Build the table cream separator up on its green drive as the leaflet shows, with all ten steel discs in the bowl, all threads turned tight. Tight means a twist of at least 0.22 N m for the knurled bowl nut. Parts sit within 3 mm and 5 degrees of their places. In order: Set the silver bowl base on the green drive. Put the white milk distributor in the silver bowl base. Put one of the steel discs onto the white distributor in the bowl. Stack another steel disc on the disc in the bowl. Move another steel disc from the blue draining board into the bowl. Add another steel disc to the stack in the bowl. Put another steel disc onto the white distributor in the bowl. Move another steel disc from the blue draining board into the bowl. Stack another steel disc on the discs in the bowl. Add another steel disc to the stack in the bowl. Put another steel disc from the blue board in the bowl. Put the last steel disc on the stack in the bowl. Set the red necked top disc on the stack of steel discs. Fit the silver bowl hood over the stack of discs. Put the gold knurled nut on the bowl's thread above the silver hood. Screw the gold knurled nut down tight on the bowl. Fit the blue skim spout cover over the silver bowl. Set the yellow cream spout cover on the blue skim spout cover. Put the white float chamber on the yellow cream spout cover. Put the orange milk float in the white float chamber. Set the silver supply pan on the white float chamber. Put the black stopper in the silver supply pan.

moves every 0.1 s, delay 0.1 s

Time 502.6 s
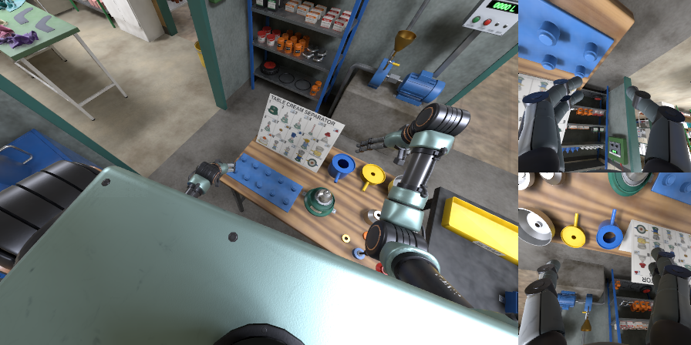C563 R608630337508596526404500529126t500425646i512574647m488574647e576609253 L453687358508580560401500513063t500541646i512461647m488461647e418620253

B508494541
B507496532
B505497521
B502499510
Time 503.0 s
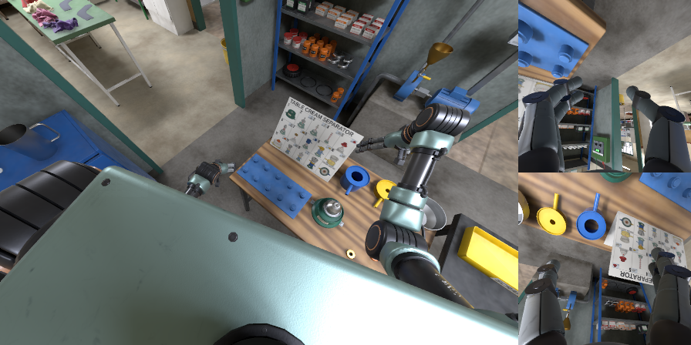C563 R608630337508596526404500529126t500425646i512574647m488574647e576609255 L453687358508580560401500513063t500541646i512461647m488461647e418620252

hold
hold
hold
hold
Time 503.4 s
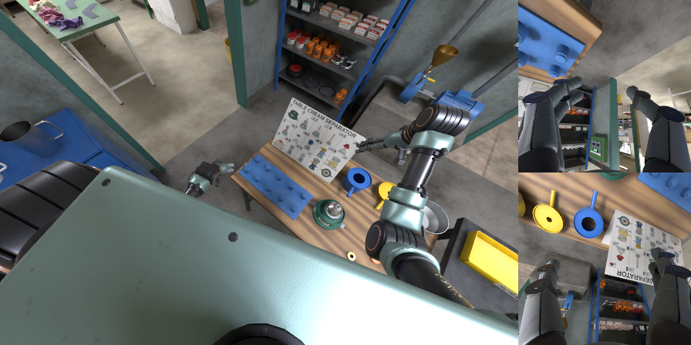C563 R608630337508596526404500529126t500425646i512574647m488574647e577609256 L453687358508580560401500513063t500541646i512461647m488461647e418620252

hold
R502504492499500500500t500501500i500499500m500499500
R504509482498500501500t500510500i500490500m500490500
R506515469497500501500t500512500i500488500m500488500
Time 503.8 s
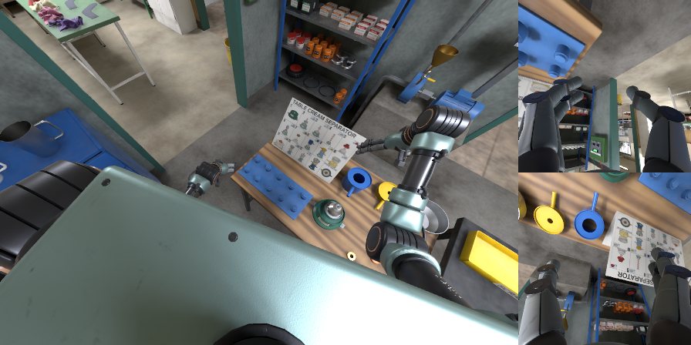C563 R609632335507597525404500529126t500426646i512573647m488573647e577609255 L453688358508580560401500513063t500541646i512461647m488461647e418620252

R509520459496500501500t500511499i500489499m500489499
R510524453496500502500t500508499i500490499m500490499
R511525452496500502500t500506500i500489500m500489500
R511525453495501502500t500506500i500488500m500488500
